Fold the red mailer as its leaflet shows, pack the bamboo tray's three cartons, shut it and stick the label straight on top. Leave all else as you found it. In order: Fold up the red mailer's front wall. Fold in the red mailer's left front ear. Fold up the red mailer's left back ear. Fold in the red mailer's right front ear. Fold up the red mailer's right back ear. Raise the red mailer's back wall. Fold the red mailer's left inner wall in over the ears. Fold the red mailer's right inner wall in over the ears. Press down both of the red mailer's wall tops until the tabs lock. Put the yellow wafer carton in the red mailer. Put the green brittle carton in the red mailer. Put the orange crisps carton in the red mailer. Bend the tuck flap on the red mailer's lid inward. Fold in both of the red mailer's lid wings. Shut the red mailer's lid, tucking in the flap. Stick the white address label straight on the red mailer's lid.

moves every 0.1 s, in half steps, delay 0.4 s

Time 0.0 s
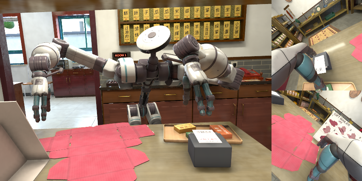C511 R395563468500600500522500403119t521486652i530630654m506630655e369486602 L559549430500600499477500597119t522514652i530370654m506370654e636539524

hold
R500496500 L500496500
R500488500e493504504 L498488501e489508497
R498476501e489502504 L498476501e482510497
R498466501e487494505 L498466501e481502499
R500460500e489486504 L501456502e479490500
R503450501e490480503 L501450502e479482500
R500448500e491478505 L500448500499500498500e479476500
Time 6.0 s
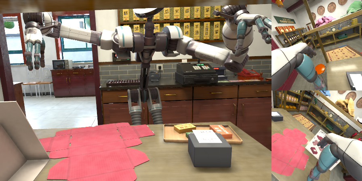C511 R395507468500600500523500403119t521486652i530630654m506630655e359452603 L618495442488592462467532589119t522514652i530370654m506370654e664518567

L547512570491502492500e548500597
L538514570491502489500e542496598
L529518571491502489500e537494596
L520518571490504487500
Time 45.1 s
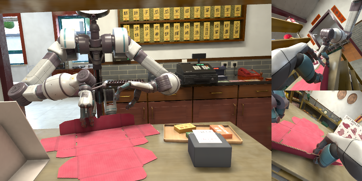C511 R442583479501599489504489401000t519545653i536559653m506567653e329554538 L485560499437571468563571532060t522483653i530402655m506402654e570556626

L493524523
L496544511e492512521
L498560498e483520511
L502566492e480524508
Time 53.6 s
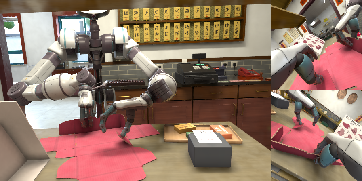C511 R442583479501599489504489401000t518546653i534560653m506568653e329553538 L478575437459590483583545533070t521487653i530397655m506397654e543543561

L535458507498500508500t500501500
L562452515495498513500
L577462522492500517500e545504540
L581476525492500519500t500501499
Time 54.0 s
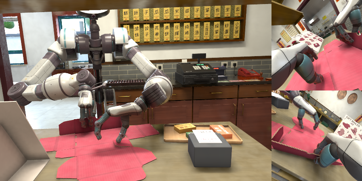C511 R442583479501599489504489401000t518546653i534560653m506568653e329553538 L475580436461591484584542533068t521485654i530397655m506397654e539543559

L576474520494500517500
L556458514497500514500
L536438505498500510500t500501500
L516452501
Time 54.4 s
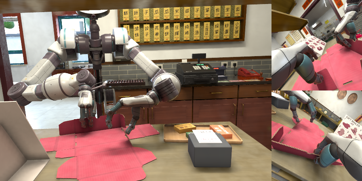C511 R442583479501599489504489401000t518546653i534560653m506568653e329554537 L485571440454587481581550532069t521486654i530397655m506397654e546544564

hold
L501504496
hold
hold
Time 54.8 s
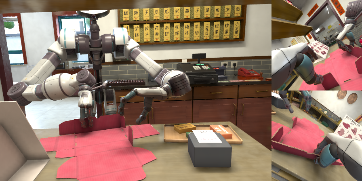C511 R442583479501599489504489401000t518546653i534560653m506568653e329554537 L497560444445581478575559530070t521487653i530397655m506397654e551544569

hold
L528502534500500502500e531504537
L556498573499500504500e556512575
L575498593499500506500e564514595
L571498592499502506500e557512591
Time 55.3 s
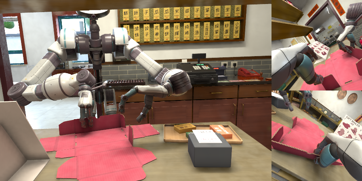C511 R442583479501599489504489401000t518546653i534560653m506568653e329554537 L498559444445581478575559530070t521488653i530397655m506397654e552543569

L566500587499502506500e551506590
L562500584
L559500580499500504500
R498520498502500500500 L553502570501502504500
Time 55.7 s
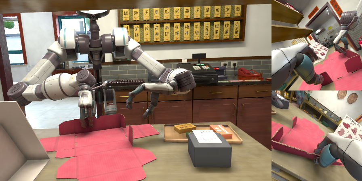C511 R442583479501599489504489401000t518546653i534560653m506568653e329554537 L507558456444580477574561530070t521487653i530397655m506397654e561545582

R498504498503500495500 L537504548501502504500
R496484497505500485500 L521508527
R495458497505500475500 L504532511
R492436498506500471500e461484510 L497548504e491514504
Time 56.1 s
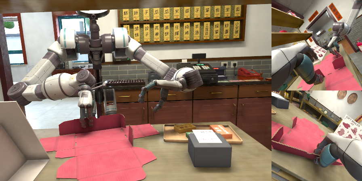C511 R442583479501599489504489401000t518546653i534560653m506568653e329553538 L519557474442578476572563529070t521487653i530397655m506397654e571545601

R493442503505500475500e465484509 L496542501e492512500
R496458501504500480500e474490509 L496518499e496504499
R500480500502500488500 L487504495e497502495
L469504490500500500500e493506493
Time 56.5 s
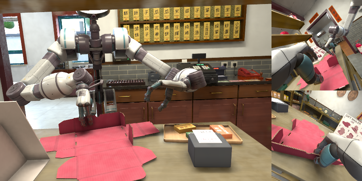C511 R442580478511599491503491400000t518546653i534560654m506568653e325553539 L525560481441577476571564528070t521487653i530397655m506397654e573546608

R500502500 L446502483
L435500480
R500508500499500506500 L454502486
R502518500497500514500
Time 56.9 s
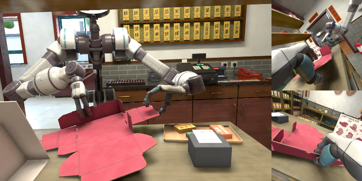C511 R441570479525597494501493400000t518546653i534560654m506568653e320551541 L523565481440577476571564528070t521487653i530397655m506397654e572548608

R508532502497498524500 L502502500
R508540502496498530500
R508546502494500527500
R504546501496500522500e527504489
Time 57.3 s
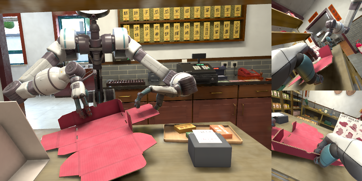C511 R441571479524597494501493400000t518546653i534560654m506568653e321551541 L512565478440577476571564528070t521488653i530397655m506397654e569550604

R502546502498500512500e513506497
R498542500499500506500e503508505 Lt500499500
R498530502
Lt500498500
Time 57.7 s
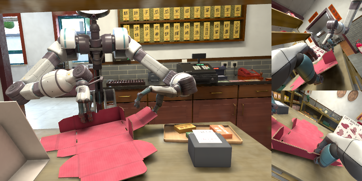C511 R442577479508599491503491400000t518546653i534560654m506568654e327552537 L512565478440577476571564528070t521488653i530397655m506397654e569550605

hold
hold
L473496492500500498500
L448488487503498496500
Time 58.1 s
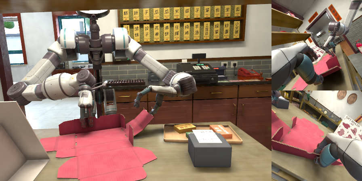C511 R442583479501599489504489401000t518546653i534560654m506568653e329553537 L512564478440576476571564528071t521488653i530397655m506397654e569550604

L436480483503500496500t501498501e496492481
L441474480501500496500t501497501
L443474478501500496500
L443482478501500496500
